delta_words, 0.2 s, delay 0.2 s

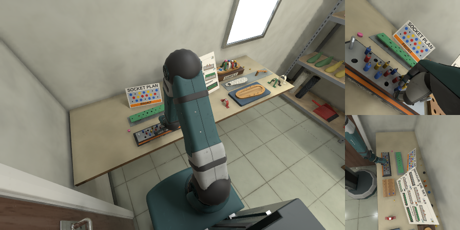R -58 774 501, -1 100 2, -36 -2 93, 7, tips 15 31 124, 15 61 126, 7 45 63. Base. Head -23 52. Camera 1621, 0 79 62, 100 0 0

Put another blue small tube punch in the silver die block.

R up 8 tipaway 0 open 1t500499500i499502500m500500507 B500500500 E501500
